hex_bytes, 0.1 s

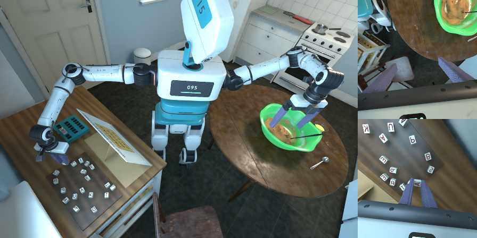R -489 921 435, 0 100 0, -100 0 6, 22. L 567 574 510, 0 100 0, 100 0 7, 128. Base. Camera 1003, 9 75 65, 99 -12 0

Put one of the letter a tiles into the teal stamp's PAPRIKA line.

72B8E17F980E7FCA5EEC7800800800800800800000800800800
